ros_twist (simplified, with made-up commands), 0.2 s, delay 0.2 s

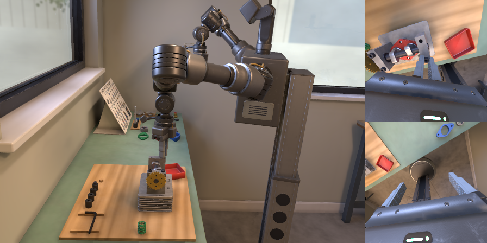R 352 -160 1272, 0 0 -100, 0 -100 0, 110. L 385 324 1036, 0 0 -100, -22 -98 0, 12. Base. Camera 92 1431 1533, 19 -93 -30, -97 -22 6

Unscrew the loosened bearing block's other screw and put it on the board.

right_twist: {linear: {x: 0.000, y: 0.000, z: 0.000}, angular: {x: 0.00, y: 0.00, z: 0.00}}
right_gripper: {position: 0.110}
left_twist: {linear: {x: 0.000, y: -0.002, z: 0.001}, angular: {x: 0.03, y: 0.02, z: 2.22}}
left_gripper: {position: 0.000}
cmd_vel: {linear: {x: 0.000, y: 0.000}, angular: {z: 0.00}}
